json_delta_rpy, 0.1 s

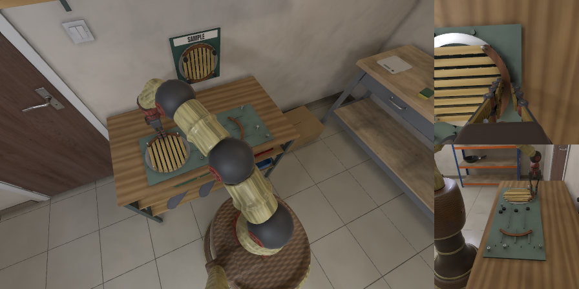R 728 221 42, 1 0 -100, 100 -3 1, 19. Camera 42 167 938, 46 -21 -86, -41 -91 1

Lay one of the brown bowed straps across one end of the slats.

{"arm": {"position": {"x": 0.4, "y": 0.1, "z": 0.3}, "grip": 0.22}}
